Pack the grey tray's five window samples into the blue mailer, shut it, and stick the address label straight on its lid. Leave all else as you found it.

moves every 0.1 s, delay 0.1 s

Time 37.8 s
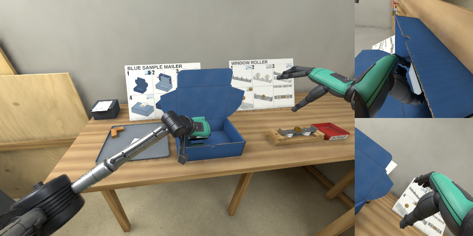C533 R591548359475571566475429566096t515488623i521606624m504606625r487607622l472604602e616571238 L518598366493573568401500490053t513498625i514405626m506456563r490457556l478458551e429581290 E505524

L500485500t500502500i500498500
L500474500t500502501
L500466499t501506500i500498500m500501505r500502504l501502503
L500469499t501506500i500498500m500500506l500501503
L500478500m500500506r500502507l501502505
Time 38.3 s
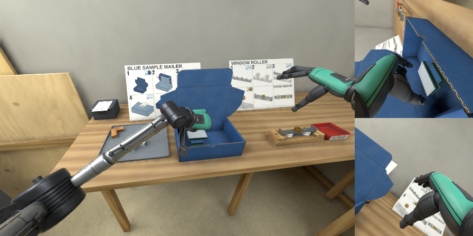C533 R591548359475571566475429566096t515488623i521606624m504606625r487607622l472604602e616571238 L518587366493573568401500490058t513503625i514402626m506456564r490457556l478459552e430577293 E505524

L500489500t501502499i501498499m500500506r500500504l500501503
Lt501501500i501498500r500500504
Lm500500504r500500502l500500502
Li500499500r500500502
L498499500t500497500i500504500r500501502l501500503
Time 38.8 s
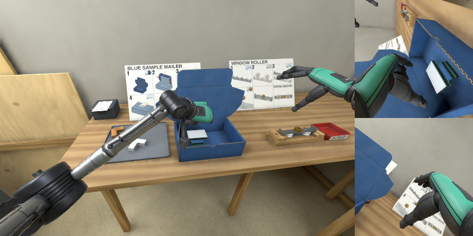C533 R591548359475571566475429566096t515488623i521606624m504606625r487607622l472604602e616571238 L519582366493573568401500490065t515508624i515399625m506456573r490459564l478460557e430575294 E505524

L492499499500501500500t500492500i500510500r500501502
L483499497500502500500t500489500i500512500
L469498494500503500500t500490500i500511500
L457498492499505500500t500490500i500505500
L450497491499506500500t500496500i500504500
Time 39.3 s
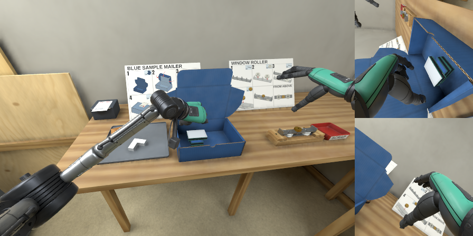C533 R591548359475571566475429566096t515488623i521606624m504606625r487607622l472604602e616571238 L511581365495573568400500493047t515497625i515412625m506456574r490460566l479461560e423575292 E505524

L448498490499506500500t500497500
L447499490499506500500t500500499i500502500
L447500490499506501500t500492500i500509500m500500498r500500498l500500499
L447502491499506501500t500501500i500501500m500501500r500499500l500501500
L447504491499506500500t499500500r500500501
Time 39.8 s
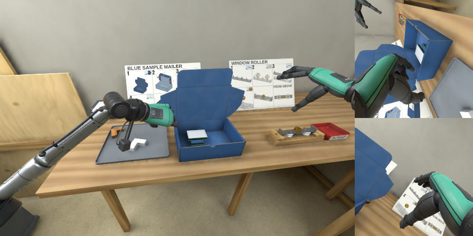C533 R591548359475570566475429566096t515488623i521606624m504606625r487607622l472604602e616571238 L484580360503574567400500504038t515490624i515418626m506456574r490460566l479461559e400573280 E505524

L447506491499506500500t500502500m500500501r500500501
L448509491499506500500
L454514492498506500500
L462518493498505500500
L474518496499504501500e489492484
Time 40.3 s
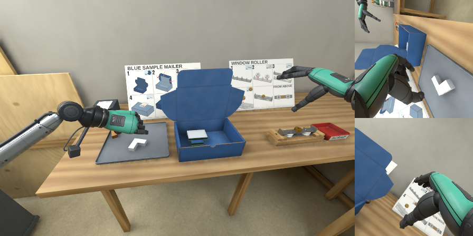C533 R591548359475570566475429566096t515488623i521606624m504606625r487607622l472604602e616571238 L457585355510575565401500515038t515490625i515417625m506456574r490460566l479461560e383568264 E505524

L485515498500503501500
L494509499
hold
hold
hold
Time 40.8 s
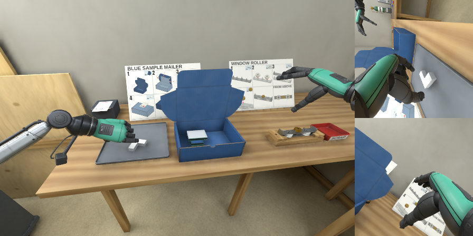C533 R591548359475571566475429566096t515488623i521606624m504606625r487607622l472604602e616571238 L449591354513576564402500520038t515490625i515417625m506456574r490460566l479461560e380566259 E505524

L501505502t500495500i500505500
L502512505
L503519506t500495500i500505500
L504522506t500496500i500505500
L503520504t500497500i500505500
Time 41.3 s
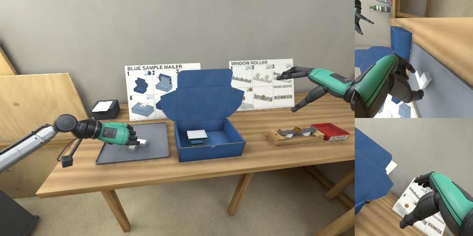C533 R591548359475571566475429566096t515488623i521606624m504606625r487607622l472604602e616571238 L450598356513576564402500520031t515485625i515422626m506456574r490460566l479461560e381568260 E505524

L501515502t500496500i500505500
L500511501t500496500i500505500
L500507500t500496500i500505500
Lt500495500i500505500
Lt501495500i500505500
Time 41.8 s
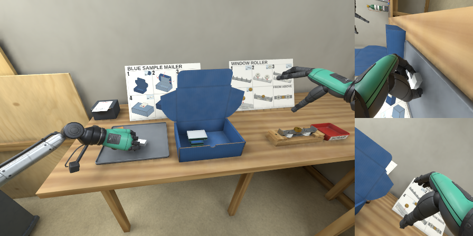C533 R591548359475571566475429566096t515488623i521606624m504606625r487607622l472604602e616571238 L451604357513576564402500520022t514480625i515429626m506456574r490460566l479461560e383572260 E505524

L500501500t501495500i500506500
Lt501495500i500506500
Lt500494500i500507500
Lt501494500i501507500
Lt501494500i501508500
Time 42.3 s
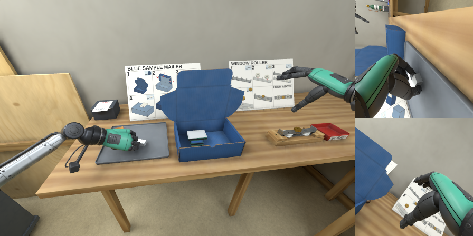C533 R591548359475571566475429566096t515488623i521606624m504606625r487607622l472604602e616571239 L451604357513576564402500520012t514473625i515436626m506456574r490460566l479461560e383572260 E505524

Lt501495499i501507498
Lt501487496i502514495m500500497r500500498l500499498
Lt502479493i504521491r500500497l501500497
L500500500t503477492i504522491m500500497r500500497l501499497
L500495500t502477492i504523491m500500497r500500497l501499497
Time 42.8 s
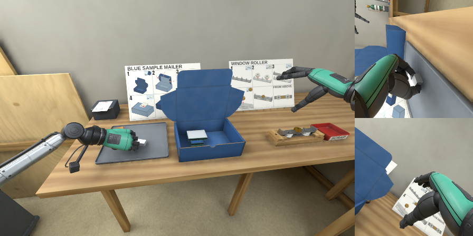C533 R591548359475571566475429566096t515488623i521606624m504606625r487607622l472604602e616571238 L451604357513576564402500520009t514472624i515438626m506456572r490460564l479461557e383572260 E505524

L501488500500499500500m500500497r500500497
L505475500500497500500t502484495i503517494m500500497r500500497l500500498
L512466500500496500500t501489498i502512497m500500497r500500497l500500498
L523464501500494500500m500500497l500500498
L534467503500492500500m500500497r500499497l500499498
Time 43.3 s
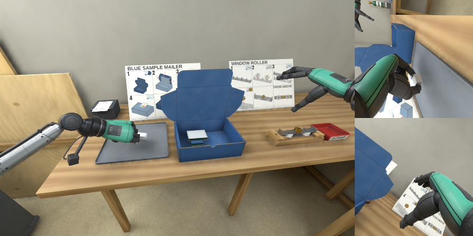C533 R591548359475571566475429566096t515488623i521606624m504606625r487607622l472604602e616571238 L454593357510576565401500515010t514472625i515438626m507456567r490460560l479460554e383570262 E505524

L542474504500492500500t502488497m500500497l500499498
L548481504500492499500
L551487504500492499500t502486496m500499498r499499499l500499499
L552490505500493500500i502513496m500499498
L552492505500493500500t501485496i502515495r499499499
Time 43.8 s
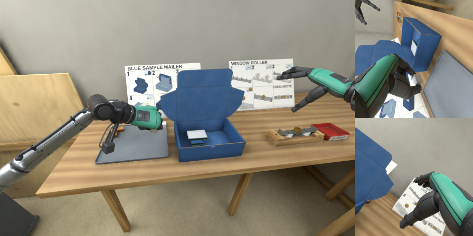C533 R591548359475571566475429566096t515488623i521606624m504606625r487607622l472604602e616571238 L479582359500576565400500500010t515472625i515438626m507455564r490459557l478459551e395572276 E505524

L552495505500493499500t502483495i503517494r500499499
L553498505500493499500t501481494i503519492r500498499
L553500505500492500500t502479493i504521491
L552500506501492500500t502477492i504523491
L552500506501493500500
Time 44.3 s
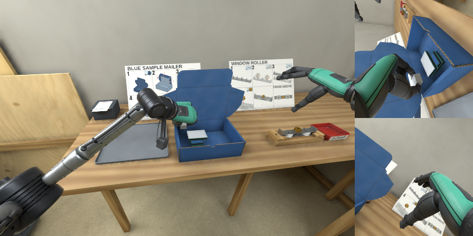C533 R591548359475571566475429566096t515488623i521606624m504606625r487607622l472604602e616571238 L507580362490576564401500486010t515472624i516439626m507455563r490457556l478458551e418574291 E505524

L553501506500493500500
L552503506500493500500t504478493
L548508505500494499500
L542515504500494499500t507478493i499524490
L530525504501496500500
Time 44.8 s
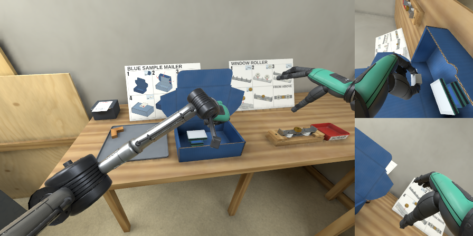C533 R591548359475571566475429566096t515488623i521606624m504606625r487607622l472604602e616571238 L534582365482576562404500473009t513471624i520439626m507455563r490457556l478458551e445571297 E505524

L519533503501498500500
L508538501i504523491
L502536500
L499531500t501481494i503520493
L499523500t500487497i502513496
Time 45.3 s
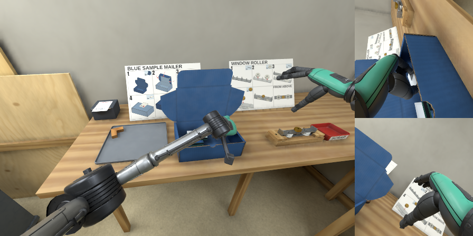C533 R591548359475571566475429566096t515488623i521606624m504606625r487607622l472604602e616571238 L541599366480576562405500470009t517471624i515439626m507455562r490457556l478458551e454576294 E505524

L500514500t500489497i502511496e498503499
L500507500
Lt501487497i502513496
L499503501t502485496i502515495
Lt503483495i503517494
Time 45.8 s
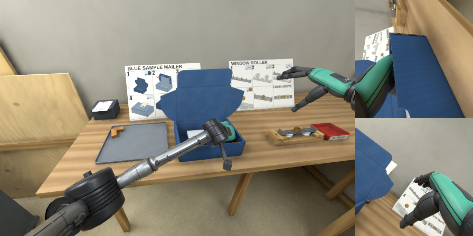C533 R591548359475570566475429566096t515488623i521606624m504606625r487607622l472604602e616571239 L541604366480575563405500470010t515472624i515438626m507455562r490457556l478458551e453578293 E505524

L499502500499499500500t503481494i503519493
Lt504479494i504521493
Lt504477493i504523492
Lt503483495i503518494
Lt500494499i500506498
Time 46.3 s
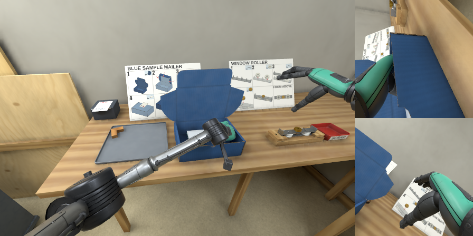C533 R591548359475570566475429566096t515488623i521606624m504606625r487607622l472604602e616571239 L541604366480576562405500469009t515471624i516438626m507455562r490457556l478458551e453578293 E505524

Lt500501500i500499500
Lt500502500i500499500
L499500501t500502500i500498500
L499495500t501502500i500497500
L499487500t501505500i500492500m500500502r500501501l500501501
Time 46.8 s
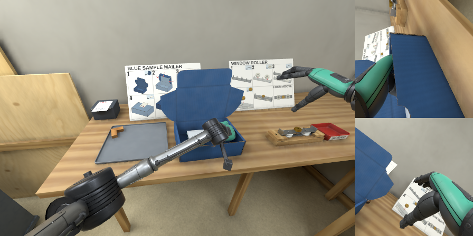C533 R591548359475571566475429566096t515488623i521606624m504606625r487607622l472604602e616571238 L541604366480576562405500469014t514474625i515436626m507455562r490457556l478458551e453578293 E505524

L499473500r500500503l500500503
L497462500t500501500i500496500m500502507r500501504l500501504
L490459499m500502508r500503505l501503504
L480462498500499500500m500501508r500502506l501502504
L468473497500497500500r500500503l501501504
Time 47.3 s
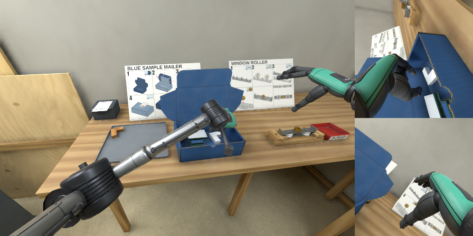C533 R591548359475570566475429566096t515488623i521606624m504606625r487607622l472604602e616571238 L538587366480576562405500469019t515477625i515429626m507457570r490459561l478461556e452573296 E505524

L457483497500496500500r500499503
L451492496500496500500m499500501r500500502
L449496496500496501500l500500501e459505495
L448499496500495501500m500500501e458504492
L448499496500495501500
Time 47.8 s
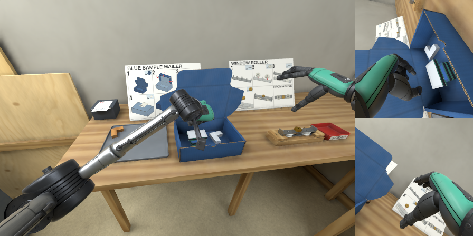C533 R591548359475571566475429566096t515488623i521606624m504606625r487607622l472604602e616571238 L514580364476575561407500463019t515477625i515429626m506457574r490459565l479461559e435574295 E505524

L448499497500496501500
L448500497500496500500
L448500499500496500500
L448501501500495501500
L448502503500495501500
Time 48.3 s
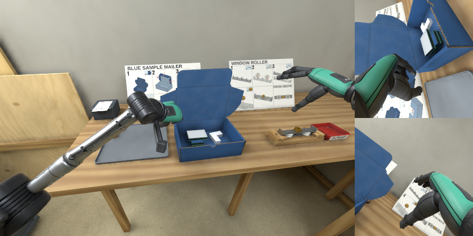C533 R591548359475570566475429566096t515488623i521606624m504606625r487607622l472604602e616571238 L486580363471575560410500456019t515477625i515429626m507457574r490459565l478461559e413575288 E505524

L449502505500496500500
L449502507500496500500
L449503509500496500500
L449504510500496501500
L449505510500496501500
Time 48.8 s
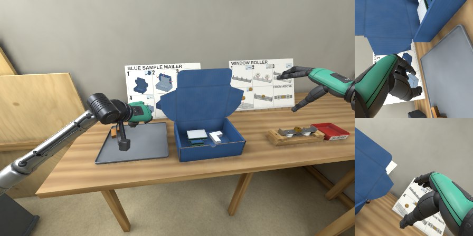C533 R591548359475570566475429566096t515488623i521606624m504606625r487607622l472604602e616571238 L457581367466575557414500449019t515477625i515429626m507457574r490459565l478461559e395573276 E505524

L450505511500495500500
L451506511500495500500
L456510509500496500500
L463514507501496500500
L475516505501497501500
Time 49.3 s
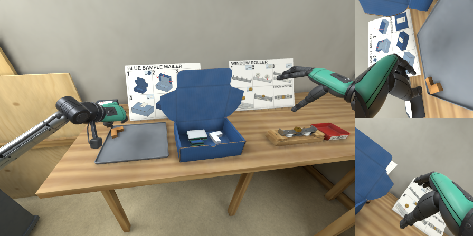C533 R591548359475570566475429566096t515488623i521606624m504606625r487607622l472604602e616571238 L432586372462574555418500442019t515477625i515429626m507457574r490459565l478461559e385568267 E505524

L487514503500498501500
L496508501e498498498
L499502500
hold
hold
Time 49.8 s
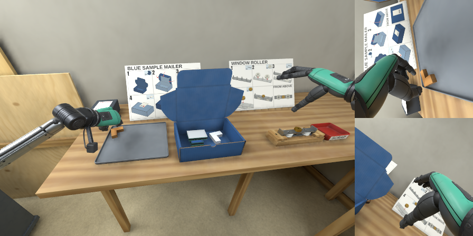C533 R591548359475571566475429566096t515488623i521606624m504606625r487607622l472604602e616571238 L426590373460574554420500440019t515477625i515429626m507457574r490459565l478461559e382566264 E505524

L499505503
L497512506500501500500
L496518507500502500500
L495521508
L497520506
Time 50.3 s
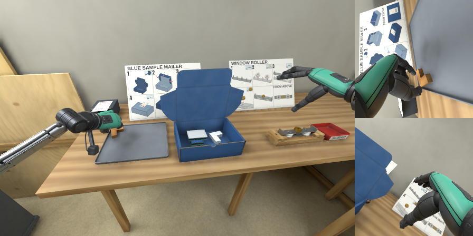C533 R591548359475571566475429566096t515488623i521606624m504606625r487607622l472604602e616571238 L425596376461574554419500442019t515477625i515429626m507457574r490459565l478461559e383568264 E505524

L499516503501501500500
L499511500
L499506500
L500502500
hold
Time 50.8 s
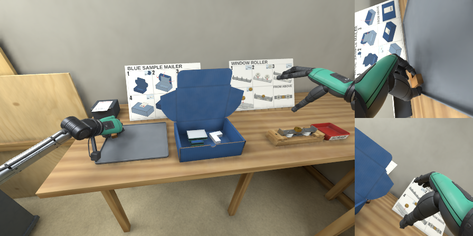C533 R591548359475571566475429566096t515488623i521606624m504606625r487607622l472604602e616571238 L424603377461574555418500442019t515477625i515429626m507457574r490459565l478461559e384570264 E505524

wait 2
L500500500t500494500i500508500
L500501500
Lt500494500i500508499
Lt500499500
Lt501492498i502511497m500500499l500500499
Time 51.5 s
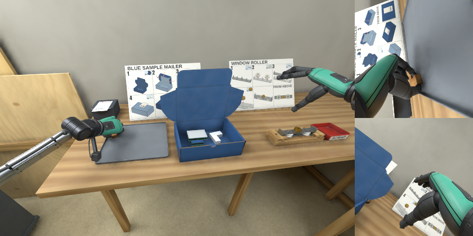C533 R591548359475571566475429566096t515488623i521606624m504606625r487607622l472604602e616571238 L424603377461574555418500442011t515473625i515436626m507457574r490459565l478461559e384570264 E505524

Lt502483495i503518495m500500497r500500497l501500497
Lt503477492i504522492
Lm500500497r500500497l501499497
Lt502478492i503523491m500500497r500500497l501499497
Lt501478493m500500497
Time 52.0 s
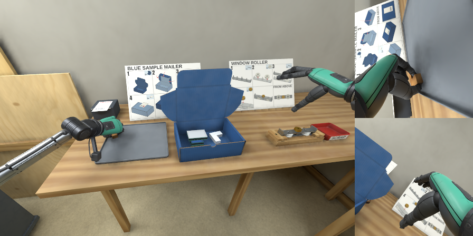C533 R591548359475571566475429566096t515488623i521606624m504606625r487607622l472604602e616571238 L424603377461574555418500442008t516471624i517438626m507457571r490459562l479461556e384571264 E505524

L500499500m500500497r500500497l500500498
L500494500m500500497r500499497l500500498
L501487499500501500500
L505475497500503500500m500500497r500499498l500499498
L511467495500505500500
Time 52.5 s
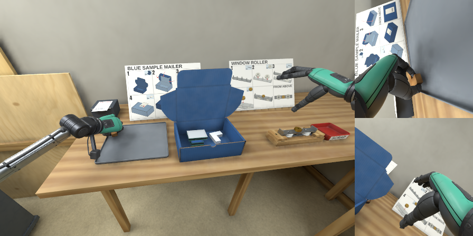C533 R591548359475571566475429566096t515488623i521606624m504606625r487607622l472604602e616571238 L425600377462574556418500443009t516471624i515438626m507457566r490459558l479460553e384570264 E505524

L521467490500506500500m500499497r499499498
L532472486500507500500
L541479483500508500500l500499499
L545486481499507500500
L547490481499507500500
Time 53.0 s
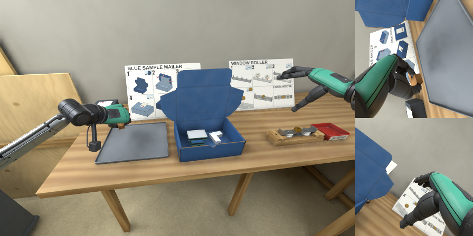C533 R591548359475571566475429566096t515488623i521606624m504606625r487607622l472604602e616571238 L441585370469574560411500454009t516471624i515438626m507456563r490458556l478459551e384567266 E505524

L548492481500507500500
L548491481500507500500
L548491481500507499500
L548492483500507499500
L549494486500507500500
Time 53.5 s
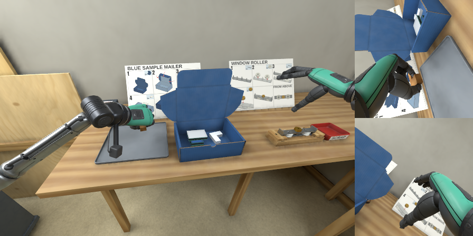C533 R591548359475571566475429566096t515488623i521606624m504606625r487607622l472604602e616571238 L467581360477574563406500466009t516471624i515438626m507456563r490458556l478458551e392571274 E505524

L550495492500507500500
L551497498500508500500
L551499504500508500500
L550500508500507499500
L547505510500506499500
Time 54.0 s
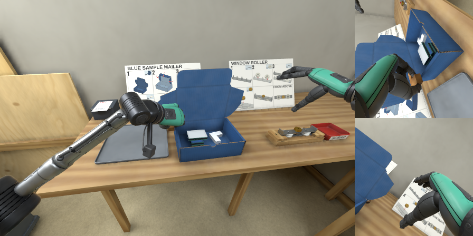C533 R591548359475571566475429566096t515488623i521606624m504606625r487607622l472604602e616571238 L495579358486574566402499479009t516471624i515438626m507456563r490458556l478458551e409575286 E505524

L543511511500506500500
L533519509501505500500t500478493m500499500r500499500
L522525506501504499500
L511525504
L504521502
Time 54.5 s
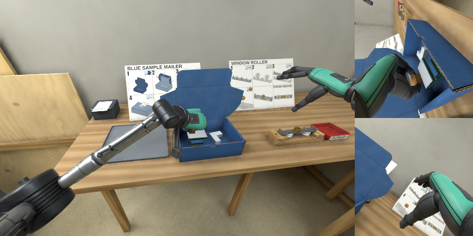C533 R591548359475571566475429566096t515488623i521606624m504606625r487607622l472604602e616571238 L513588362492574567401500488010t515471624i515438626m507455563r490457556l478458551e424577291 E505524

L501514500
L500508499
hold
hold
hold
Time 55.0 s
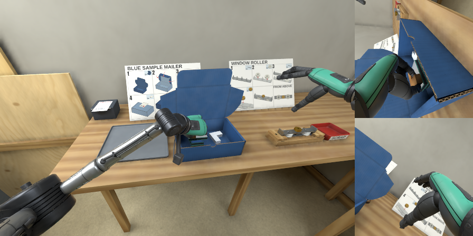C533 R591548359475571566475429566096t515488623i521606624m504606625r487607622l472604602e616571238 L514593362492574567401500488010t514471624i515438626m507455563r490457556l478458551e424580290 E505524

R493498502 Lt501489497i502512496
R485495506 L500499500t500501500i500501500
R473491511 Li500499500
R464488514 L499498500t500501500i500499500
R458486516500499500500 L498492500t500501500i500498500
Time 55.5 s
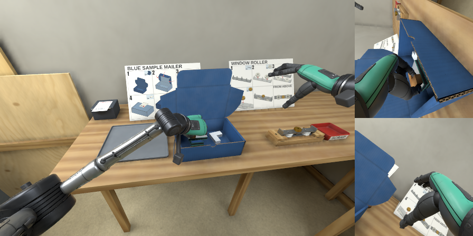C533 R583545362475571566475429566096t515488623i521606624m504606625r487607622l472604602e615571243 L514593363492574567401500488013t515473624i515436626m507455563r490457556l478458551e424580290 E505524

R456486517 L497483500500499500500t500502500i500498500
R455486517 L490473499500498497500t500508500i500491499m500502503r500502503l500501503
R455485517 L481467498500496494500t500512500i500487499m500501504r500501503
R455485517 L469468498499493490500t501512500i500486500m500502507r500502506l501502506
R455487517500499500500 L460472497499491487500m499501507r500500504l500501504
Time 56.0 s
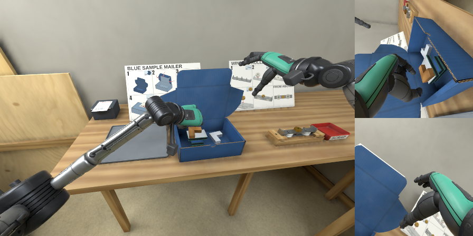C533 R559538372474571566474429566096t515488623i521606624m504606625r487607622l472604602e605570260 L508581362494574567402507484027t514482625i515425625m507456566r490458559l478459553e421577290 E505524

R459494515 L456478497499491487500t500503500m499500506r500500502l500500503
R465500513 L458482497499491487500t500501500r500500502l500500502e466500480
R477506509 L468487497499492490500m500499502r500500502
R487508505 L479492498500495494500
R496506502 L490496500500498497500m500500501r500500502l501500501
